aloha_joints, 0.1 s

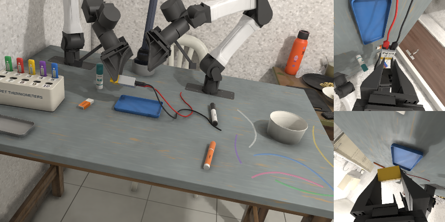R joints 48 -7 130 8 80 -57, 327 -9 98, 36 66 -66, -82 -11 -56, 50. L joints 57 -36 143 18 102 -46, 274 95 143, 61 -55 -56, 73 13 67, 24. Camera 1226 308 550, -86 -13 -50, -21 97 12
[0.988, -0.634, 2.503, 0.315, 1.780, -0.796, 0.32, 0.846, -0.118, 2.275, 0.146, 1.398, -0.988, 0.66]

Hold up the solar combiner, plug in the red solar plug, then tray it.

[1.022, -0.742, 2.469, 0.458, 1.810, -0.775, 0.32, 0.824, 0.004, 2.158, 0.243, 1.307, -0.916, 0.53]
